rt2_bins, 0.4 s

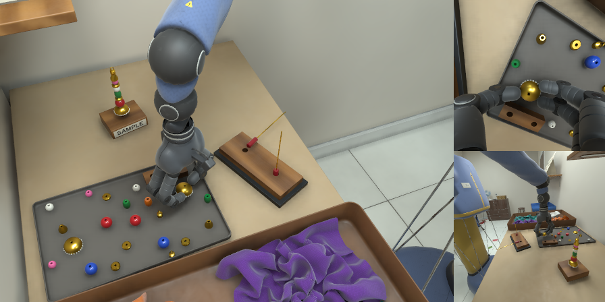R 799 -133 37, 1 0 -100, 77 64 1, 28, tips 0 -26 158, 15 25 160, -15 24 160. Base. Camera 787 453 820, -9 -66 -75, -99 13 1

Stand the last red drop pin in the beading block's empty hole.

0 83 121 172 128 128 128 234 128 129 128 128 127 128 128 127 128 128 128 128
